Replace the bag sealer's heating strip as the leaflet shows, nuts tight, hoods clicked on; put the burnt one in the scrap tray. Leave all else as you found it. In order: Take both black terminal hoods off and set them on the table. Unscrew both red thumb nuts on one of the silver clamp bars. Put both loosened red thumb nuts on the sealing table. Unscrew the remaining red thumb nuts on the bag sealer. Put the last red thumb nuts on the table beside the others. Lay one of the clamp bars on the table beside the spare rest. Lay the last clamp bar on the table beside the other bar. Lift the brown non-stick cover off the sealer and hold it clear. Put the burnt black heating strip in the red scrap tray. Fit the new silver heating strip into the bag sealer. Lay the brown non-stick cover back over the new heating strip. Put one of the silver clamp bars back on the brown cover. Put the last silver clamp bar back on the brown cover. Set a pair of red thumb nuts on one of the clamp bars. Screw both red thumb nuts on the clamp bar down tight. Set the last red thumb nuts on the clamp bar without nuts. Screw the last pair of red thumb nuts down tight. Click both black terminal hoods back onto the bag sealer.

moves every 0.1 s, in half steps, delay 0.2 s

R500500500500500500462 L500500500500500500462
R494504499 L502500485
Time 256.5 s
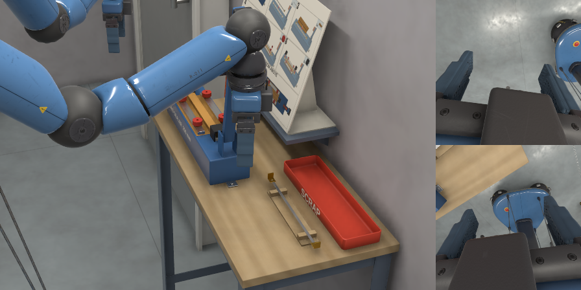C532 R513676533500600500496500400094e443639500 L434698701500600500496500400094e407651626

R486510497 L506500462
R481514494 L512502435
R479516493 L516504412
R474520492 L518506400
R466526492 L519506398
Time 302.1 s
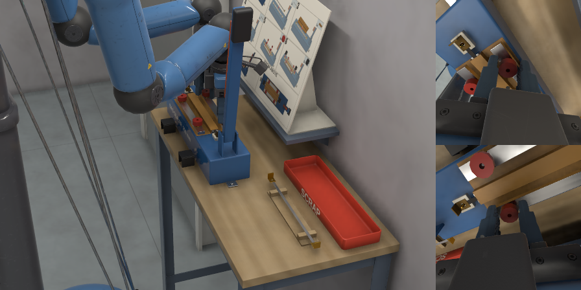C532 R505718636499600500494500600029e462663569 L494719666500600500590500456029e416664650

R500500500500584500500 L499500502500586500500
R500500500500604500500 L500500500500604500500
R500500500500608500500 L500500500500606500500
R500498500500608500500 L500500500500606500500
R500498500500608500500 L500500500500608500500
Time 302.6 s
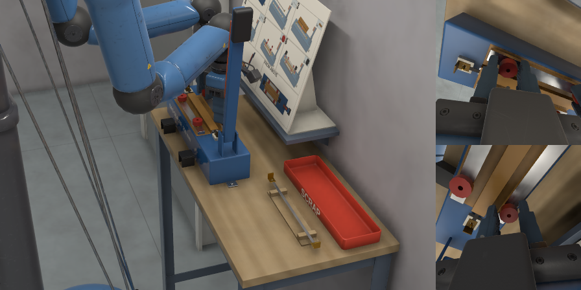C532 R505719636500600500555500584029e461663569 L494719667500600500545500411029e416664650

R500500500500608500500 L500498500500608500500
R500500500500606500500 L500498500500606500500
R500500500500606500500 L500500500500606500500
R500500500500608500500 L500500500500608500500
R500500500500606500500 L500500500500608500500
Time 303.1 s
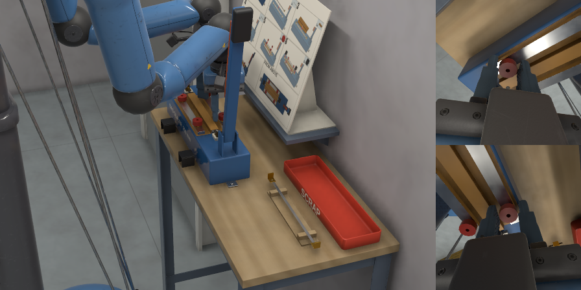C532 R505719636500600500600500508029e461663569 L494719667500600500457500410029e416664650

R500498500500606500500 L500498500500608500500
R498498499500608500500 L500498500500608500500
R498500499500608500500 L501500498500606500500
R500500500500606500500 L498500499500606500500
R500500500500606500500 L498500499500606500500
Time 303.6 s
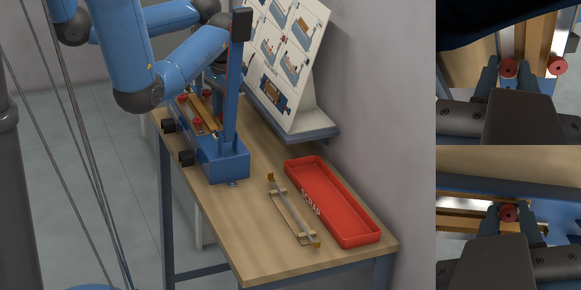C532 R505718636500600500550500414029e461663569 L494719667500600500400500500029e416664650

R500500500500608500500 L500500500500608500500
R500500500500600500500 L500500500500600500500
R500498500501562498500 L500498500500562500500
R500498500501522498500 L500498500500522500500
hold
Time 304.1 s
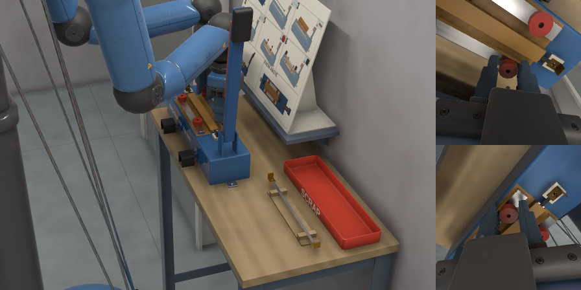C532 R505719636500600499459500409029e462663569 L494719667500600500441500581029e416664650

R500500500500500500484 L498500499501500498484
hold
L500500500
hold
hold
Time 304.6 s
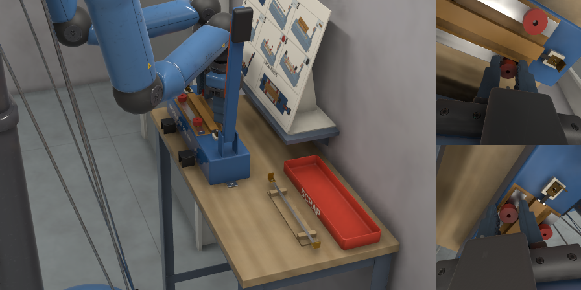C532 R505719636501600500455500411029e461663569 L494719667500600500445500583024e416664650

hold
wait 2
R500500500500454500500 L502500501500454500500
R500498500499408502500 L502498501500408500500
R500498500499394502500 L502498501500392500500
R500498500500394500500 L502498501500392500500
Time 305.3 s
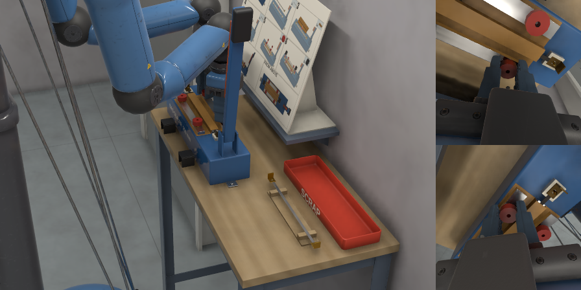C532 R505718636501600500468500405023e461663569 L494719667500600500434500575023e416664650

R500498500500394500500 L500498500500392500500
R500498500500392500500 L499498502500392500500
R500498500500392500500 L499498502500394500500
R500498500500394500500 L499498502500394500500
R500496500500394500500 L499496502499392502500
